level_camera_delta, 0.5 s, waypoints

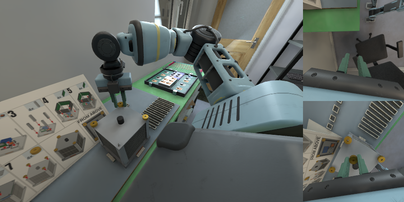R -126 262 315, 0 100 -2, 99 0 15, 23. L -395 194 -276, 0 100 0, 65 0 -76, 26. Base. Head -55 38. Camera 1277, 0 62 79, 100 0 0

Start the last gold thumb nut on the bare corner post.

R509498442500411501477 L500500500 B500500500
